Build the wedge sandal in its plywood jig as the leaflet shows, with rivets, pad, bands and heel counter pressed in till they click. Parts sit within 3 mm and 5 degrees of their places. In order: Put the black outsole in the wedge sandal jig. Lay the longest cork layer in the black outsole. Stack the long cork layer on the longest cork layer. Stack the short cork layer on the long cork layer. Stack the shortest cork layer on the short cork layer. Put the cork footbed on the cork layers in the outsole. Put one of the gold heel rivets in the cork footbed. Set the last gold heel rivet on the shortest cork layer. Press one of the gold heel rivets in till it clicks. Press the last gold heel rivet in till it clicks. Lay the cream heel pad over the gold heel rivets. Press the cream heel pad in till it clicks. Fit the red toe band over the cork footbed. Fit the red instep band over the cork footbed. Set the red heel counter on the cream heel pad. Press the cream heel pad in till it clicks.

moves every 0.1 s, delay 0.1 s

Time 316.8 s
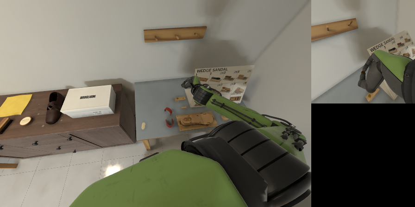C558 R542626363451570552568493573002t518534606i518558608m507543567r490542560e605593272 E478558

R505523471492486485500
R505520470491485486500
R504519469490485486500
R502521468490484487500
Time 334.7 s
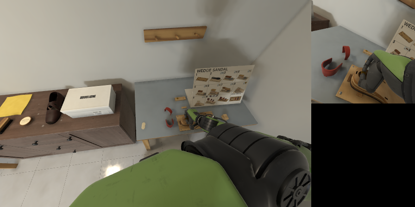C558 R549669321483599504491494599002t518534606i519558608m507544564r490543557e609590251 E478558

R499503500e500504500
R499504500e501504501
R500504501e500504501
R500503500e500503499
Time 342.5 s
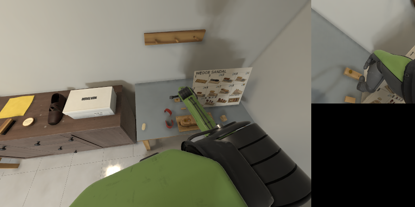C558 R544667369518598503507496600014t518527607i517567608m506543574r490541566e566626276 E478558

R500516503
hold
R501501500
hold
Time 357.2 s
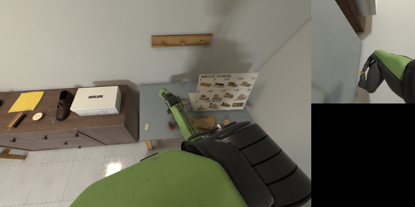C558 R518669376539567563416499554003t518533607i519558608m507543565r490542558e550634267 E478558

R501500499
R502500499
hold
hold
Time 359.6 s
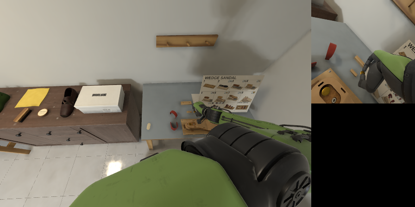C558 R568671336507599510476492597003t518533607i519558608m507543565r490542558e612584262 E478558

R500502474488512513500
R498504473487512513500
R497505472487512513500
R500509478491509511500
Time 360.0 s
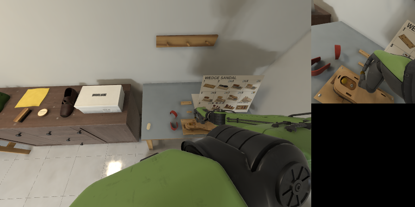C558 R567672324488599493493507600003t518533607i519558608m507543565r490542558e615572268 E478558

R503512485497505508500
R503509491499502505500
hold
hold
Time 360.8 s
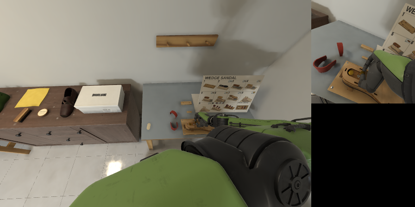C558 R568676318477597488499512599003t518533607i519558608m507543565r490542558e615572265 E478558

R497500498502500497500
R494500497503500494500
R494501497503501495500
R497503498502501497500
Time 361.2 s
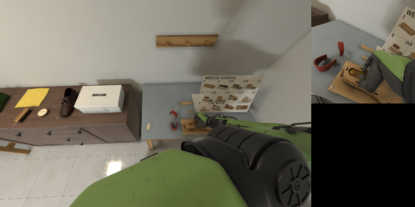C558 R566676317482598491500509600003t518533607i519558608m507543565r490542558e615575262 E478558

R499504499502501499500
R500503500501501500500
hold
hold
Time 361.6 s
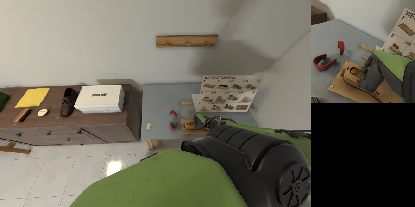C558 R566677317483598493501507600003t518533607i519558608m507543565r490542558e614580257 E478558

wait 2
R500501500
R500502500e500503499
R499503500e500504500
R499504500e500504501
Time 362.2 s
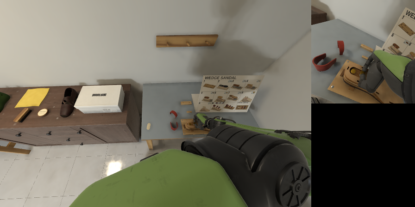C558 R566678317483598493501507600003t518533607i519558608m507543565r490542558e614580256 E478558

R500504500e500504501
R500503500e500503500
R500502500e500502500
hold
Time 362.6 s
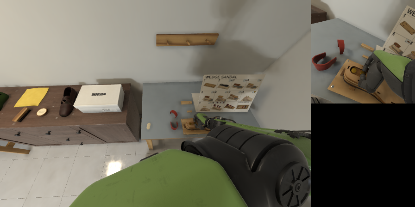C558 R566678317483598493501507600003t518533607i519558608m507543565r490542558e614580257 E478558

hold
hold
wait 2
R500500500
hold
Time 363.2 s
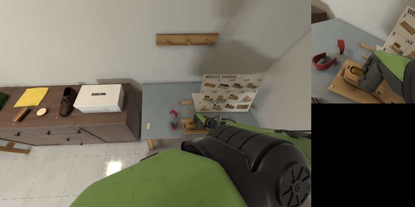C558 R566677317483598493501507600003t518533607i519558608m507543565r490542558e614580257 E478558

hold
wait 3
Rt501504497i500497499m500501499r500501499
hold
Rt500503498i500498499m500501500
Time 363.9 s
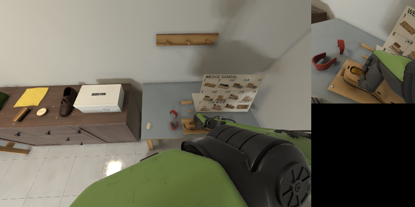C558 R566677317483598493501507600003t518533607i519558608m507544565r490542558e614580257 E478558

Rt500501500i500499500m500499501r500499501
Rt500499500i501501500
Rt500497500i500502500
Rt500496501i500504500
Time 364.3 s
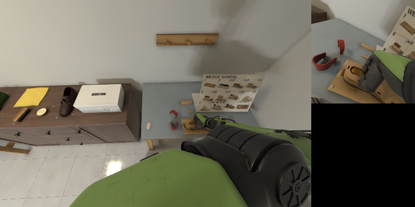C558 R566677317483598493501507600003t518532607i519558608m507543565r490542558e614580257 E478558

Rt500495500i499506500
Rt500498499i499508500m500500504r500499504
Ri499507500m500500506r500499505
Ri499505500m500500506r500499506
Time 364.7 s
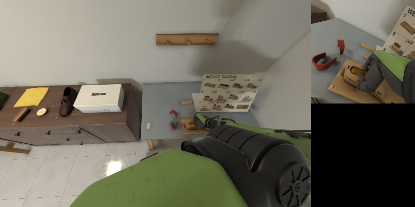C558 R566677317483598493501507600011t518527607i518564607m507543566r490541559e614580257 E478558

Rm500500505
Ri499501501
Rr500500501
Ri499500501
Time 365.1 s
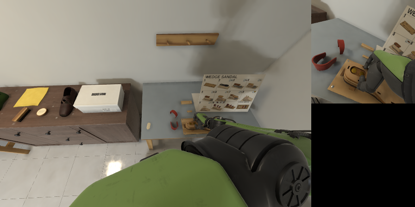C558 R566677317483598493501507600013t518528606i517568607m507543574r490540565e614580257 E478558

R500497500499500499500i500499501
R501488501497502495500
R501478502495504491500i500498500
R498474501496504490500
R496478500497503491500
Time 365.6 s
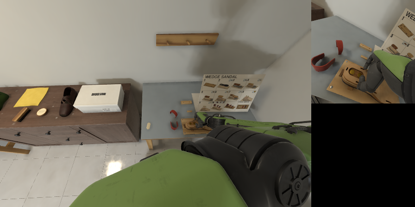C558 R566672317489599490505510599012t518528606i517567608m507543574r490540566e615572266 E478558

R497487499498502495500
hold
hold
hold
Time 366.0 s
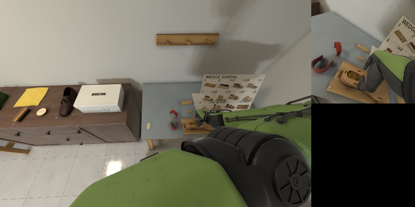C558 R566666317497599488509513599012t518528606i517566608m507543574r490540566e614563279 E478558

hold
hold
hold
hold
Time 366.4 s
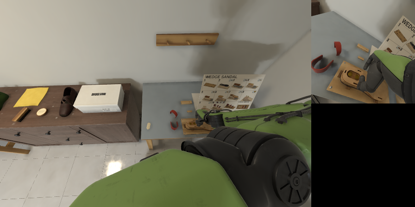C558 R566666317497599487509513599012t518528606i517566608m507543574r490540566e614563279 E478558

hold
Rt514507503i499510505m499501508r500500502
Rt536525499i500539509m498515536r500500519
Rt545543488i504560499m497561550r497529549
Rt532554474i506556486m499602520r493581543
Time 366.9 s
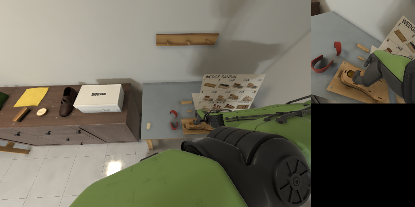C558 R566666317497599487509513599014t545543609i516594618m505550601r490539580e614563279 E478558

Rt501553468i509535482m500586492r493599509
Rt491534476r497568484
Rt492514488i504506495
Rt496500501i497489510m500492506r500502498
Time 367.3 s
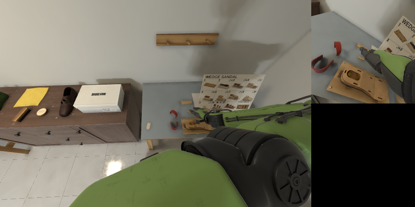C558 R566666317497599487509513599029t562599576i525640600m504646609r483636606e614563279 E478558

Rt496485511i491459526m499452519r501471516
Rt488470514i492428527m500410498r504427512
Rt477459507i496425512m502414465r506409473
Rt470459496i499452500m503452451r505437448
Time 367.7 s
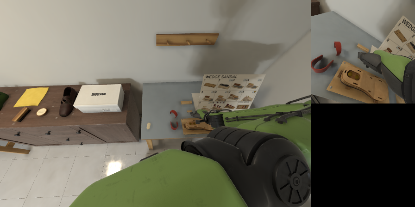C558 R566666317497599487509513599000t550581587i517585629m503571618r486582619e614563279 E478558

Rt478472495i500481497r503478456
Ri500495499r501498482
Rt496496498i500498500m500500496r500500495
R500501500t497497498m500500498
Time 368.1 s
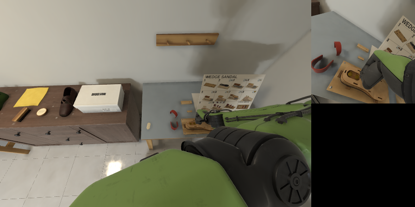C558 R566666317497599488509513599000t524547583i516553626m506544576r490540567e614563279 E478558

R500508499501497502500i500498499
R501514498502495504500i501496499
R501513498502496504500
R500510499502497503500
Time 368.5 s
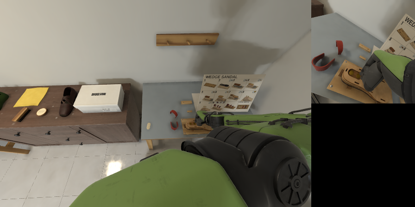C558 R566670316494599489504511599000t521544581i517549625m506544574r490540566e615568271 E478558

R499507500502498502500
R498505500
hold
R500501500
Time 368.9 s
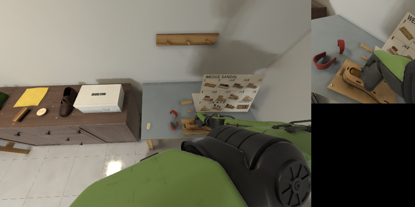C558 R566673316492599491501509600000t521544581i518548625m506544574r490540566e615574263 E478558

hold
R500500500500500500500
R499501500
R500504500501500500500
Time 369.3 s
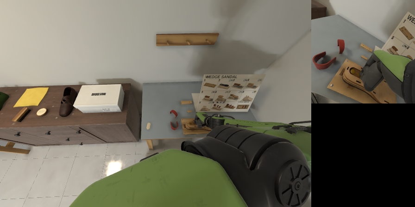C558 R566673316492599491501509600000t521544581i518548625m506544574r490540566e615574263 E478558

R501506499
R501507498501500501500
R501508498501500500500i499502501
R501507497
